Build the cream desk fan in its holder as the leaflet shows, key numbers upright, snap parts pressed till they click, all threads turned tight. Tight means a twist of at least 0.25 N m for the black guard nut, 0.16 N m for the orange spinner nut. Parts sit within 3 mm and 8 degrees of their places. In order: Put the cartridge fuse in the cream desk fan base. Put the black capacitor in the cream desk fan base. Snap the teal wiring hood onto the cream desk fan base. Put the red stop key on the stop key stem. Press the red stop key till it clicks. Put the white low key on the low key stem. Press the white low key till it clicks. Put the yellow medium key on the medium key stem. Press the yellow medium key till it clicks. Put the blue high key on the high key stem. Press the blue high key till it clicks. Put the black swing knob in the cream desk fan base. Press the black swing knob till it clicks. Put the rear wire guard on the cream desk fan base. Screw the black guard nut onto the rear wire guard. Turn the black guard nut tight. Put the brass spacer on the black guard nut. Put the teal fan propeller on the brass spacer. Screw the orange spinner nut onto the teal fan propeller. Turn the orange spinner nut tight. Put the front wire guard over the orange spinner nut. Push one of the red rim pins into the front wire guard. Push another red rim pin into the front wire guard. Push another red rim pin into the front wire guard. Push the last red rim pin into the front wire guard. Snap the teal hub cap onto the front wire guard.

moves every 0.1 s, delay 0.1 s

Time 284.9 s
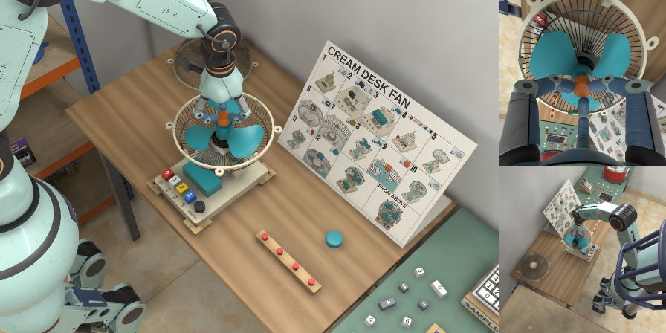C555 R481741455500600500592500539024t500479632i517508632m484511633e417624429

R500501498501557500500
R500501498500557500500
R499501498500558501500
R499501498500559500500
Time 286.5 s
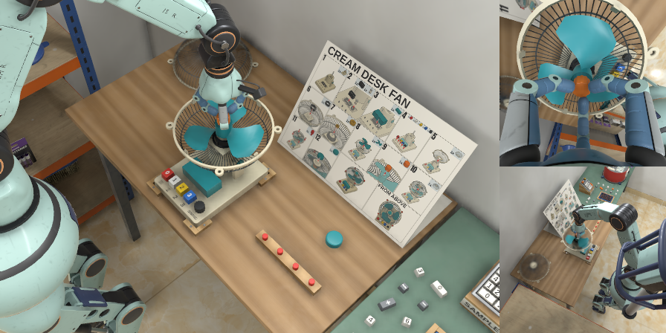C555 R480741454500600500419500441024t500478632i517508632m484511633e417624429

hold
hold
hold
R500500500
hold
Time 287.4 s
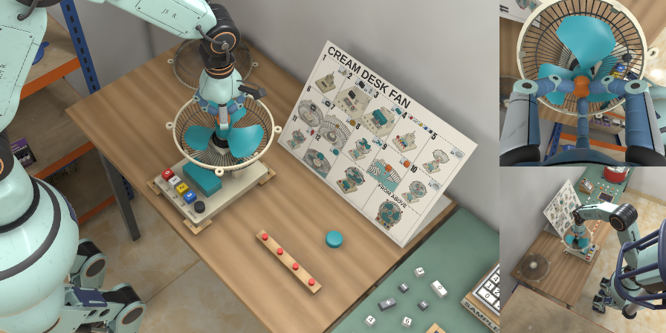C555 R480741454500600500419500441024t500478633i516509632m483510633e417624428

R499501501500495500500t500499500i501500500m500500501
R499501501499495500500t500497500i502501500m498501500
R500501501499495500500t500495500i504502500m496503500
R500501500500495500500t500495500i507504500m494504500
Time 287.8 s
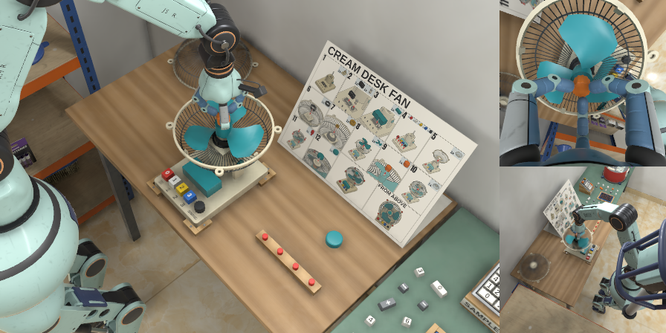C555 R480741454500600500423500436026t500477633i517509632m482510633e417624429

R500500499500492500500t500498500i506504500
R500500499500473500500
R501500500500453500500i501501500
R501500500500444500500
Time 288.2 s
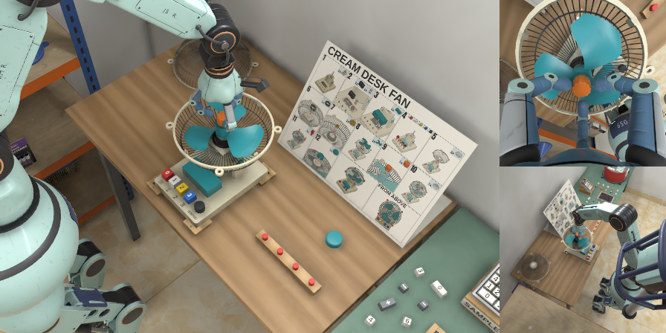C555 R480741454500600500446500416038t500473633i523513632m477514633e417624429

R500500500500444500500
R500500499500444500500
R501500500500443499500
R501500500500442499500
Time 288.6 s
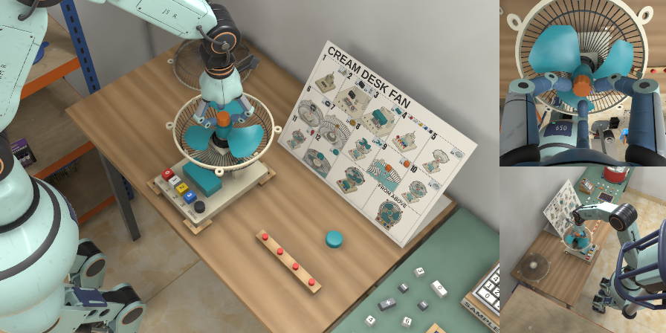C555 R480741454500600500528500404038t500473633i523513632m477514633e417624429

R500500500499443500500
R501500500499442500500
R501500501500442500500
R500500500500442500500
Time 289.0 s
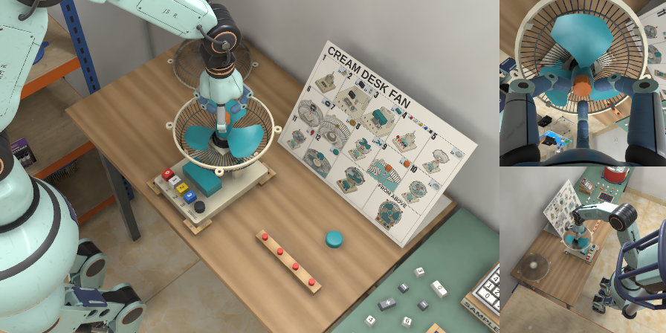C555 R481741454500600500592500460038t500473633i523513632m477514633e417624429

R500500500500443500500
R500500501500443500500
R500500501500443500500
R500500501499442499500
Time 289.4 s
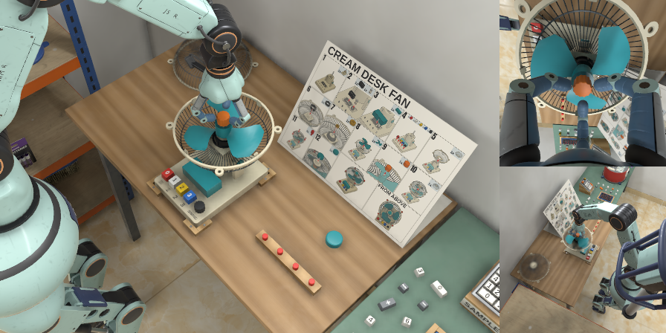C555 R481741454500600501590500544038t500473633i523513632m477514633e417624429

R500500500499443499500
R499500500500444500500
R500500501500443500500
R500500501500442500500
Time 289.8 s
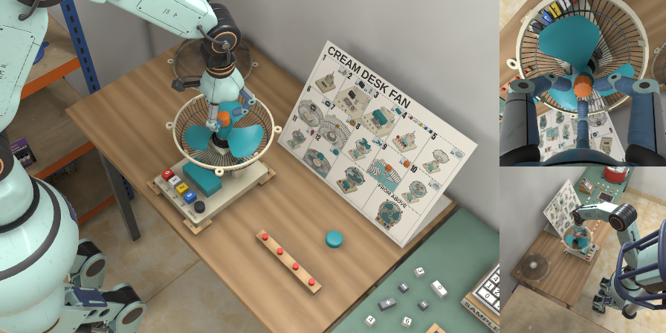C555 R481741454500600501525500597038t500473633i523513632m477514633e417624429

R499501500499443500500
R499501500499444499500
R499500500500443499500
R499499500500442500500
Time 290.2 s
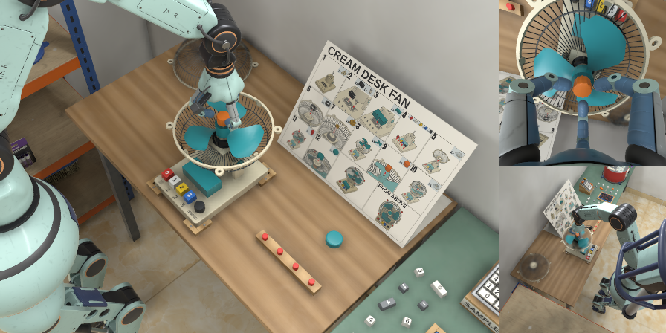C555 R480741455500600500442500582038t500473633i523513632m477514633e417624429

R500500499500442500500
R500500499500442500500
R500500499499447499500
R500500500500466499500
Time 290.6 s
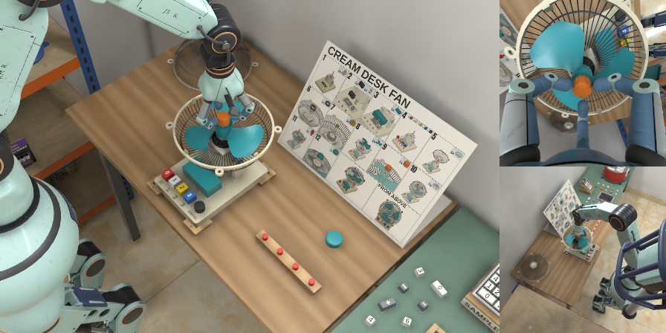C555 R480741454499600500400499509038t500473633i523513632m477514633e417624429

R499500500500488500500
R500500500
hold
R500500500500501500500t500505500i496498500m505497499
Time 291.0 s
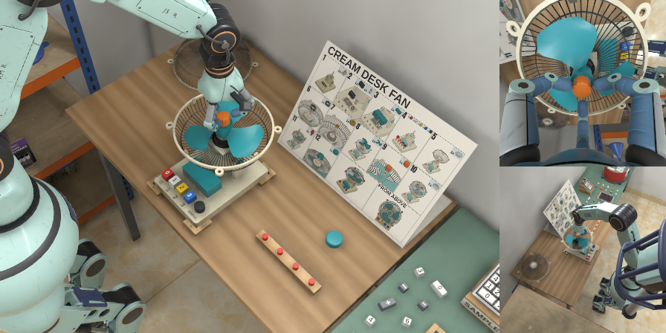C555 R480741454500600500401500488038t500473633i523513632m477514633e417624429

R500500500500502500500
R500500500500504500500t500505500i496498500
R500500500500505500500t500503500i496498500m504497500
R500500500500505500500t500498500i496498500m504497500
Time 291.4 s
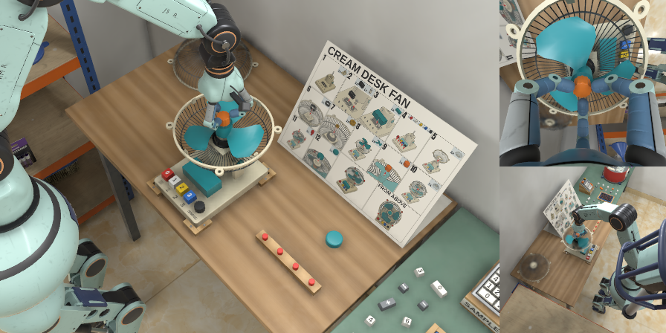C555 R480741454500600500400500492028t500478633i519511632m481511632e417624429

R499500500500505500500i496498500m504498500
R500500500500508500500i499499501m499500500
R501501500500526500500t500503499i498498499m503498498
R501501500500546500500t500505498i496498497m505497497
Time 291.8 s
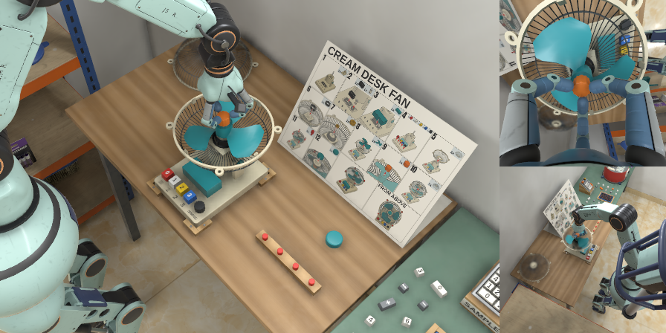C555 R480741454500600500401500514025t500477632i516509633m483510633e417624429

R501501501501556500500
R501501501501557500500
R501501500500557501500i495498497m505496497
R501501500500557501500t500504498m506495496
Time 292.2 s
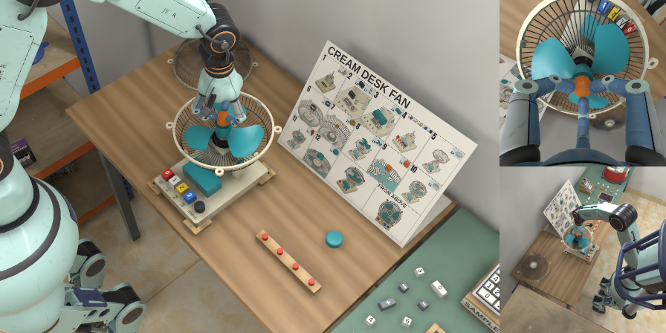C555 R480741455500600500437500578023t500479632i516509632m484511632e417624429

R501501500500557500500i494497496
R501501499500557500500t500505498i493497496m507495496
R501501499501557501500t500505497i492496495m508494495
R501501499501558501500
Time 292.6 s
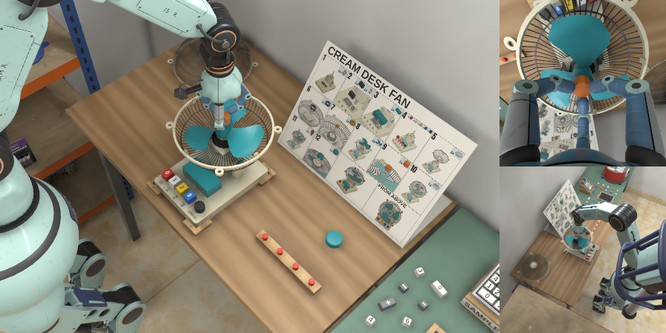C555 R480741455500600500519500598023t500479632i516509632m484511632e417624429

R501501499500556500500t500505497
R501501498500558500500
R501501498501557500500
R500501498501558501500
